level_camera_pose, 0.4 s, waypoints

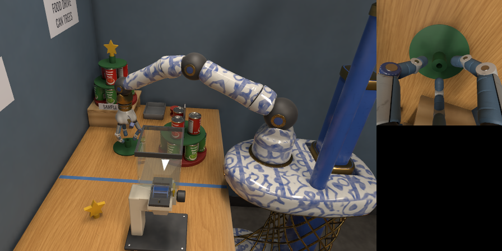R -237 741 1076, 0 100 1, -100 0 7, 45, tips 0 -31 146, 27 16 146, -26 15 146. Base. Camera 797, 3 53 85, 100 -5 0
R441685519500600501400500507045t500500500i500500500m500500500 B500500500

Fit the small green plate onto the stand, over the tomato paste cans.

R441692519500600501400500507046
